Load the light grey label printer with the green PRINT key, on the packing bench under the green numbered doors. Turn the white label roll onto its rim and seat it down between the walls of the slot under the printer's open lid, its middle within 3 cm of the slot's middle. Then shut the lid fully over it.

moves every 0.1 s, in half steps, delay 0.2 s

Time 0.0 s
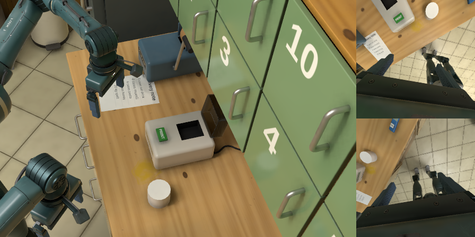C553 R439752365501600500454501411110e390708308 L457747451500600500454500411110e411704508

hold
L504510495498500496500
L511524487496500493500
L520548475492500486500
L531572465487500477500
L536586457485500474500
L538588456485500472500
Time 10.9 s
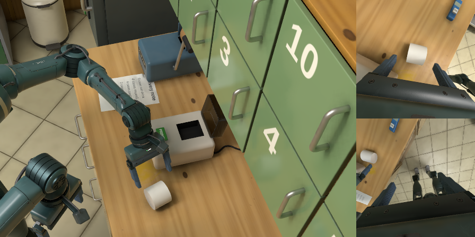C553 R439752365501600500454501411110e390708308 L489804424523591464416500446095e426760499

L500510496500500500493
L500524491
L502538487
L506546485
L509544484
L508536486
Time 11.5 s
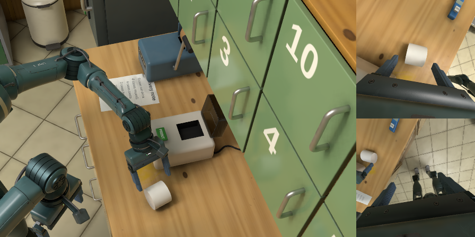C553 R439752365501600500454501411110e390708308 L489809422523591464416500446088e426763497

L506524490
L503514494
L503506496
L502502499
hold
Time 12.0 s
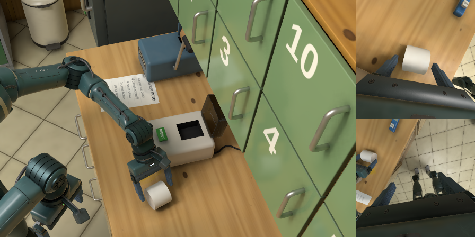C553 R439752365501600500454501411110e390708308 L491817419523590464416500446088e427768493

hold
L500500500501500502494
hold
L500500500500500500494
L500502500500500500494
L500500500500500500494
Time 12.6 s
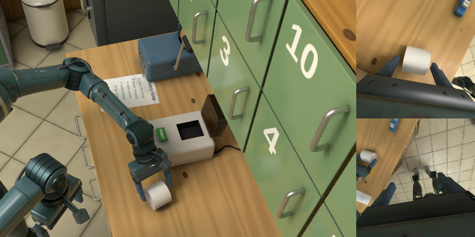C553 R439752365501600500454501411110e390708308 L491817419522591465416500446082e427768493

L500500500500500500494
L500500500500500500494
L500500500500500500494
L500500500500500500494
L500500500500500500494
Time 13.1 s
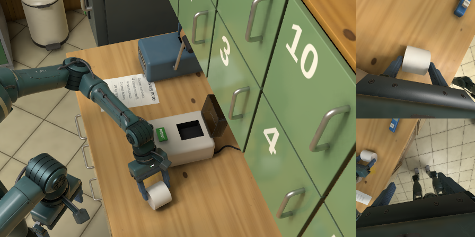C553 R439752365501600500454501411110e390708308 L491817419522591464416500446064e427768493

L500500500500500500494
L500500500500500500494
hold
L500500500500500500494
L500490500
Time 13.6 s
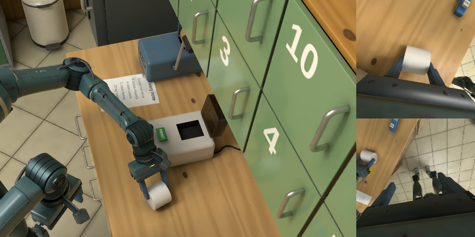C553 R439752365501600500454501411110e390708308 L491817419522591464416500446058e427768493

L500472500
L503444505499496498500
L506418515499488498500
L513402527498480496500
L517400539497470495500
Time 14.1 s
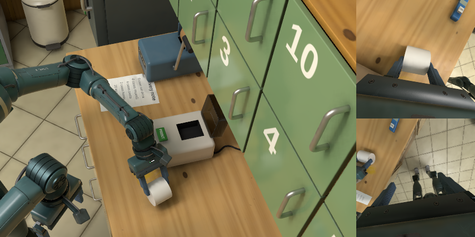C553 R439752365501600500454501411110e390708308 L492807420525590465418500443057e428764495

L521410550498462492500
L525426562497454490500
L527446570497448490500
L526466572495446491500
L526482572495446491500
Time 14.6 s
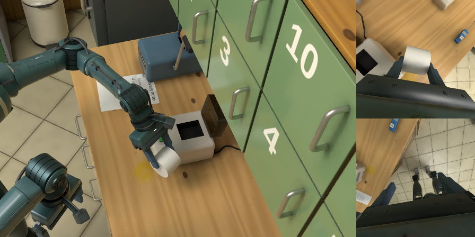C553 R439752365501600500454501411110e390708308 L497787432540588474440503420057e426755501

L526492572497446490500e481458524
L527496574497446490500
L525500575497446490500
L522504573497446490500
L521504571497448490500
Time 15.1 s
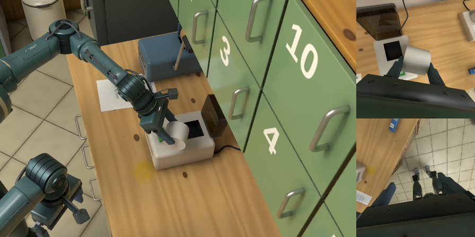C553 R439752364501600500454501411110e390708308 L504783452556583495486503401057e421744508

L518502557496458493500
L511500537497472495500
L504500520498484496500
L500500509
L502500504502498499500
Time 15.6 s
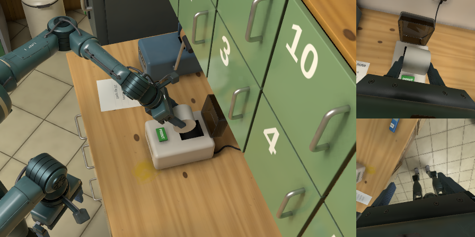C553 R439752365501600500454501411110e390708308 L508784466559579515524500403057e420742509

hold
hold
hold
L506508503
L514520508
L526536513
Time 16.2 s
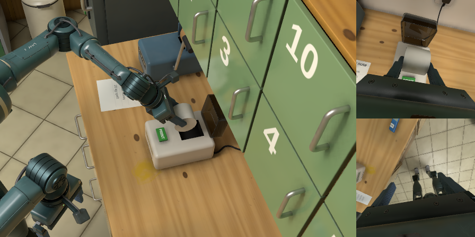C553 R439752365501600500454501411110e390708308 L509784467560579516525501403057e420742509

L532548517
L526552513497500499500
L514548508
L505544504
L500542500
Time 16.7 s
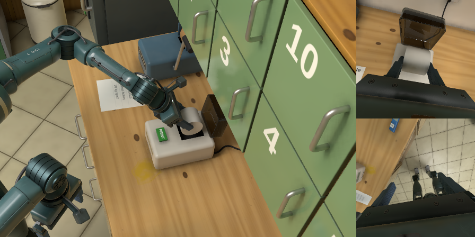C553 R439752365501600500454501411110e390708308 L515794470559579515525500403057e421749506

L500534500
L499526498
L500516500
L500510500
hold
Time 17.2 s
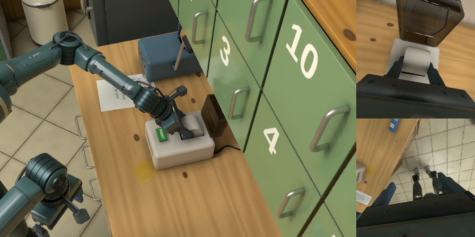C553 R439752365501600500454501411110e390708308 L516804471560579515525499403057e421753505

hold
hold
L500504500500500500510
hold
hold
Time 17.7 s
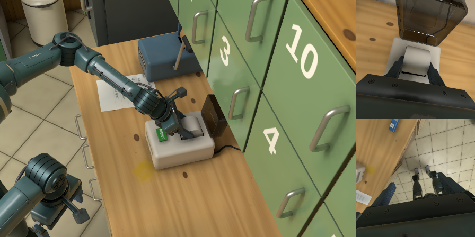C553 R439752364501600500454501411110e390708308 L516805471560579515525500403059e421754505

L500500500
L497490499
L495472498
L500446500502500495500
L514420504504500486500
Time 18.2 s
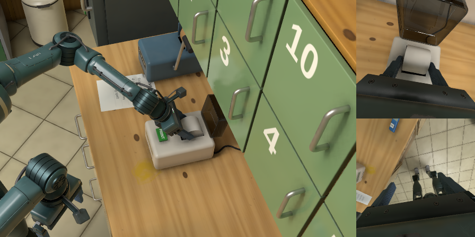C553 R439752365501600500454501411110e390708308 L515804471560579515525500403067e421754505

L527410508505500477500
L537416509509500470500
L551428513509500467500
L570440519508500466500
L584458524507500471500
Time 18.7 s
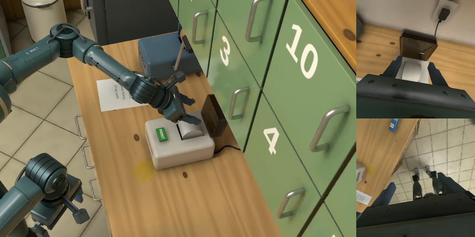C553 R439752365501600500454501411110e390708308 L521784472573566519525500403067e421747507

L594484526505500479500
L590508523504500486500
L580528520
L555534513
L526532506
